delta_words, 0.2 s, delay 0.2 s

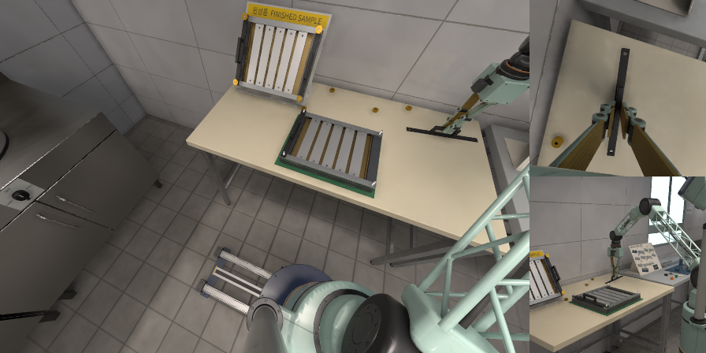R 814 586 604, 0 100 0, -24 0 -97, 13. Base. Camera 634, 0 86 51, 100 0 0

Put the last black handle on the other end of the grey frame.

R left 9 up 13 near 4 ccw 2 close 13 B500500500
